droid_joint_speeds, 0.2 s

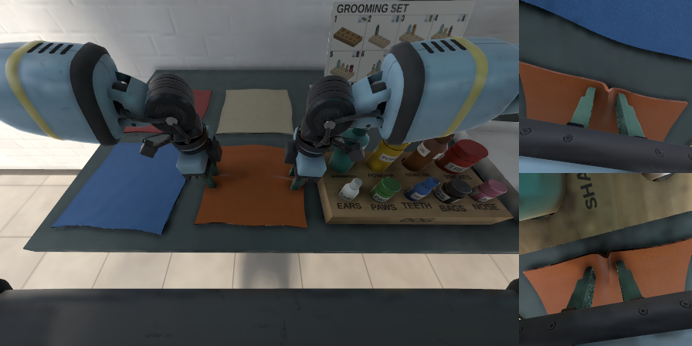R joints 142 29 -112 112 -79 67 -10, 464 -90 16, 1 9 -100, -100 3 -1, 32. L joints 141 34 -112 113 -80 69 -17, 470 119 17, 0 -9 -100, 100 -2 0, 31. Torso joints 295. Base. Head 0 54. Camera 220 0 385, 58 0 -81, 0 -100 0

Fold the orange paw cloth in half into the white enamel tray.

[0.00, 0.00, 0.00, -0.01, 0.01, 0.01, -0.01, 0.73, 0.00, 0.00, 0.00, -0.01, 0.00, 0.00, 0.00, 0.74, 0.000, 0.000, 0.000, 0.00, 0.00, 0.00]
